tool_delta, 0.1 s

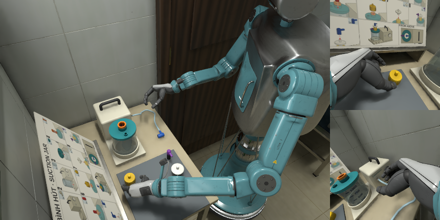R -66 767 815, -52 50 -69, -80 0 60, 30, tips 15 24 124, 21 70 125, 4 70 126. L -122 861 457, -38 67 64, 86 0 50, 43, tips 15 -7 125, 15 -86 125, 6 -44 74. Base. Camera 1687, 1 70 71, 100 -1 0

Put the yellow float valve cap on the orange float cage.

R500500500500500500501t500500500i500500500m500500500 L501500504t500500500i500500500m500500499 B500500500
